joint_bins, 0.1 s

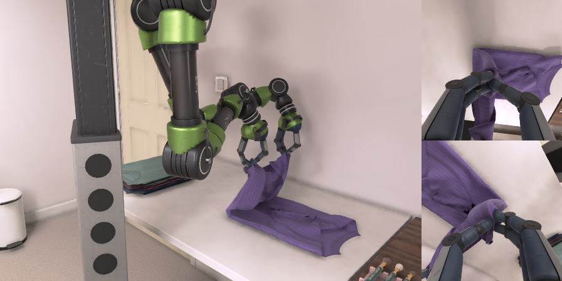R joints -46 -3 119 -30 -92 -127, 376 31 220, -3 5 -100, -97 23 4, 0, tips 0 -7 141, 12 10 144, -12 9 144. L joints -8 14 98 29 -90 130, 559 110 221, -3 5 -100, 43 -90 -6, 0, tips 0 4 140, 12 -6 144, -12 -6 144. Torso joints 745. Base. Camera -134 -1010 590, 32 92 -25, 95 -33 1

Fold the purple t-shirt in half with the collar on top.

127 128 128 127 128 128 0 128 128 128 128 128 128 128 128 128 128 127 129 128 128 128 0 128 128 128 128 128 128 128 128 128 128 137 112 128
